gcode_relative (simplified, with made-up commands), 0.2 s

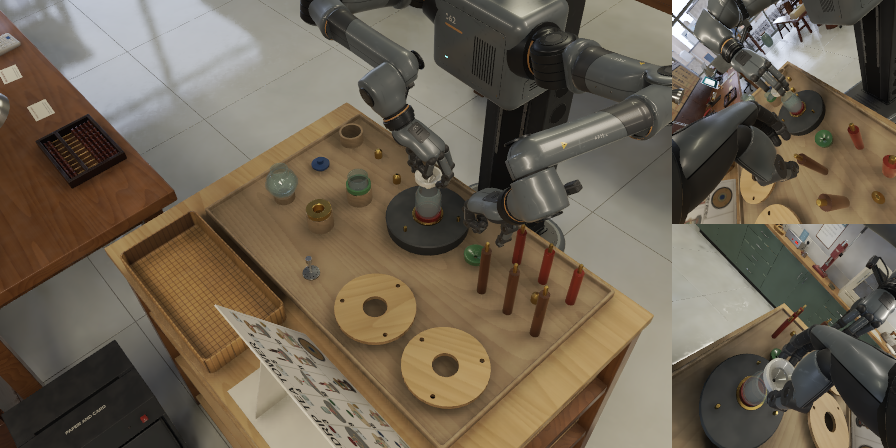R 423 196 169, 0 2 -100, -27 96 2, 49, tips 17 13 123, 26 78 125, 6 79 124, -14 42 56. L 460 412 202, 0 0 -100, 1 100 0, 35, tips 17 -21 123, 26 -72 125, 6 -73 124, -13 -40 67. Base. Camera 1092 943 1173, -33 -57 -75, -81 58 -9

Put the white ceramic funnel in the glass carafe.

T1 G91 G1 X0.0 Y0.2 Z-2.1 A0.0 B0.0 C0.0 S34.5
T2 G91 G1 X0.0 Y0.1 Z-4.5 A0.0 B0.0 C0.0 S35.3
